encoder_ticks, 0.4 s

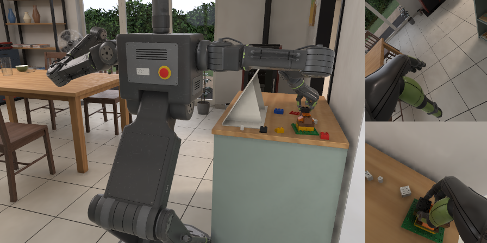R joints 94 97 -109 117 40 -72 120, 390 -539 902, 33 6 -94, 18 -98 0, 14, tips 16 26 124, 16 67 125, 7 45 63, -10 43 56, -22 42 50. L joints -3 69 34 118 72 -90 16, 387 444 1028, 0 0 -100, -100 0 0, 96, tips 15 12 123, 21 -106 124, 4 -106 125, -13 -107 122, -28 -104 102. Torso joints 401. Base. Camera -1017 -465 1265, 89 33 -31, 35 -94 0
3120,3149,803,3384,2499,1230,3413,14,16,26,124,16,67,125,7,45,63,-10,43,56,-22,42,50,2009,2832,2432,3395,2867,1021,2224,96,15,12,123,21,-106,124,4,-106,125,-13,-107,122,-28,-104,102,401,0,0,2048

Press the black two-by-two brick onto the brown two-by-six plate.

3113,3146,797,3378,2495,1240,3419,0,18,47,118,18,47,118,7,45,63,-10,43,56,-21,42,50,2010,2833,2431,3395,2868,1022,2226,96,15,12,123,21,-106,124,4,-106,125,-13,-107,122,-28,-104,102,401,0,0,2048
